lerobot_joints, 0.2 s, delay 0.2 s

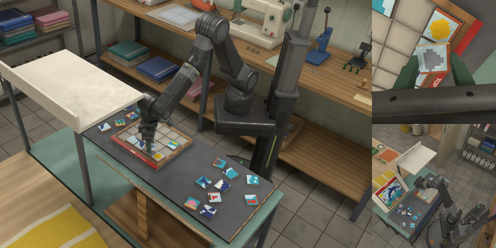R joints -48 47 80 0 53 52, 470 354 79, -1 0 -100, 9 100 0, 47. Torso joints 452. Base. Camera 359 1421 1081, -2 -77 -63, -100 -2 6
{"j1.pos": -47.6, "j2.pos": 47.2, "j3.pos": 80.0, "j4.pos": 0.4, "j5.pos": 53.1, "j6.pos": 52.4, "grip.pos": 43, "t1.pos": 452.1, "forward.pos": 0.0, "left.pos": 0.0, "turn_left.pos": 0.0}

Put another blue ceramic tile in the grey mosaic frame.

{"j1.pos": -35.3, "j2.pos": 50.8, "j3.pos": 74.2, "j4.pos": 0.2, "j5.pos": 55.1, "j6.pos": 64.0, "grip.pos": 34, "t1.pos": 452.1, "forward.pos": -0.1, "left.pos": 0.0, "turn_left.pos": 0.0}
